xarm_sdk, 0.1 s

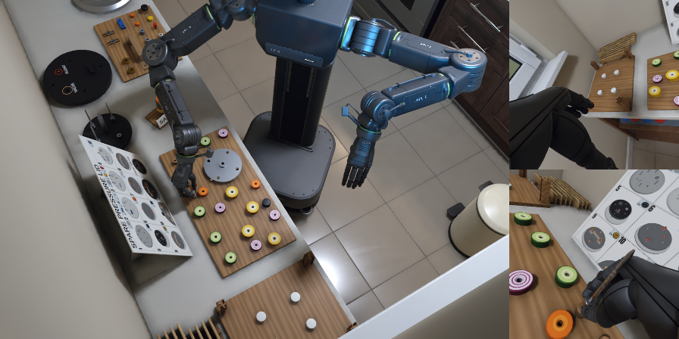R 597 -180 52, 6 30 -95, 98 -18 0, 7, tips 12 28 104, 20 47 106, 5 49 105, -8 34 52, -17 33 47. L 483 279 316, 0 0 -100, -100 0 0, 81, tips 13 10 103, 18 -89 104, 3 -90 105, -11 -90 102, -24 -88 86. Base. Camera 1185 221 1515, -45 -14 -88, -34 94 2
right.set_servo_cartesian([596.8, -179.9, 51.7, 179.9, -17.5, 79.5])
right.set_gripper_position(78)
right.move_thumb(11.8, 28.1, 104.4)
right.move_index(20.3, 47.4, 105.9)
right.move_middle(5.1, 48.8, 104.7)
right.move_ring(-8.4, 33.9, 51.6)
right.move_little(-17.4, 33.2, 46.8)
left.set_servo_cartesian([482.6, 278.7, 315.9, 179.9, 0.0, -90.0])
left.set_gripper_position(850)
left.move_thumb(12.6, 10.3, 103.3)
left.move_index(17.7, -89.1, 104.2)
left.move_middle(3.3, -89.6, 105.2)
left.move_ring(-10.5, -90.1, 102.1)
left.move_little(-23.7, -87.9, 85.7)
base.move(0.0, 0.0, 0.0)

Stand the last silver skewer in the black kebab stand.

right.set_servo_cartesian([584.9, -201.6, 81.2, 180.0, -17.4, 75.4])
right.set_gripper_position(0)
right.move_thumb(14.2, 39.5, 100.8)
right.move_index(18.4, 39.5, 102.9)
right.move_middle(4.6, 44.4, 102.7)
right.move_ring(-8.5, 34.0, 50.9)
right.move_little(-17.1, 33.1, 45.1)
left.set_servo_cartesian([482.6, 278.8, 315.8, 179.9, 0.1, -90.0])
base.move(0.0, 0.1, 0.0)
